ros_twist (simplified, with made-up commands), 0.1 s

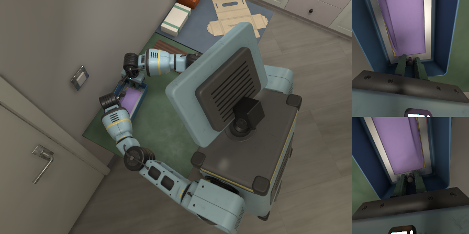R 640 -159 29, -1 8 -100, 100 8 0, 22. L 618 35 31, -1 -5 -100, -97 25 0, 22. Base. Camera 162 350 1302, 14 -33 -93, -89 -46 3

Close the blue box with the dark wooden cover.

right_twist: {linear: {x: -0.001, y: 0.000, z: 0.148}, angular: {x: 0.00, y: 0.00, z: 0.00}}
right_gripper: {position: 0.022}
left_twist: {linear: {x: -0.001, y: 0.000, z: 0.138}, angular: {x: 0.00, y: 0.00, z: 0.00}}
left_gripper: {position: 0.022}
cmd_vel: {linear: {x: 0.000, y: 0.000}, angular: {z: 0.00}}
